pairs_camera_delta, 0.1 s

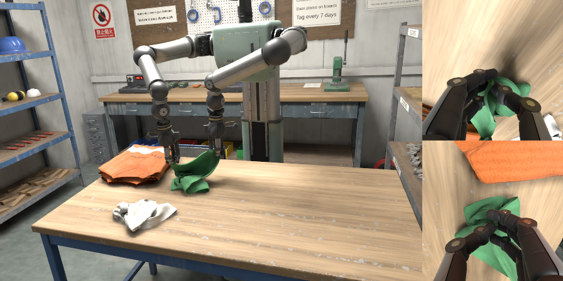R -168 87 1409, 15 90 40, 16 -42 89, 0, tips 0 -4 143, 23 0 143, 0 13 148, -23 0 144. L 26 56 1421, 4 94 33, 12 33 -94, 0, tips 0 5 142, 23 -1 144, 0 -13 147, -23 -4 144. Base. Camera 1449, -8 -94 -33

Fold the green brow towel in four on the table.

R: position x=-2 y=-26 z=-6 rotation rx=-3.6 ry=-6.0 rz=-1.7 thumb thumb_x=+0 thumb_y=+10 thumb_z=-5 index index_x=+0 index_y=+1 index_z=+0 middle middle_x=+0 middle_y=-13 middle_z=-4 | L: position x=+1 y=-14 z=-15 rotation rx=+0.2 ry=+3.2 rz=+1.6 grip=-1 thumb thumb_x=+0 thumb_y=-10 thumb_z=-5 index index_x=+0 index_y=+0 index_z=+0 middle middle_x=+0 middle_y=+12 middle_z=-4 ring ring_x=+0 ring_y=+1 ring_z=+0 | base forward=+0 left=+0 turn_left=+0.0
